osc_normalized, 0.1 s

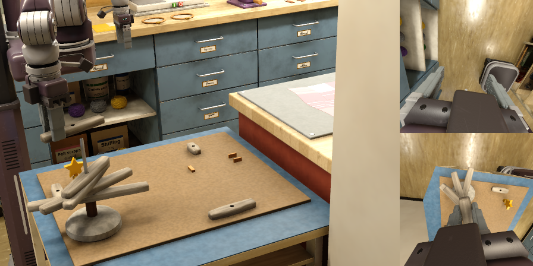R -74 -631 259, 0 0 -100, -32 95 0, 26. L 397 503 130, 0 0 -100, 0 -100 0, 94. Base. Camera -215 -1813 737, 34 85 -40, 92 -39 -5

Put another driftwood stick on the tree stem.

[0.022, -0.043, 0.003, 0.000, 0.000, 0.000, 1.00, 0.000, 0.000, 0.000, 0.000, 0.000, 0.000, -1.00, 0.000, 0.000, 0.000]
